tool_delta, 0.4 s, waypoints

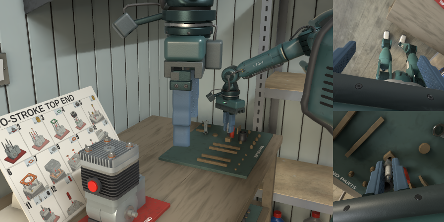R 237 453 1253, 0 100 0, -56 0 83, 15. L 29 157 465, 0 100 0, 17 0 99, 110. Base. Camera 516, 0 29 96, 100 0 0

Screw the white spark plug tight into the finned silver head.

R585470452500500452485 L500500500 B500500500
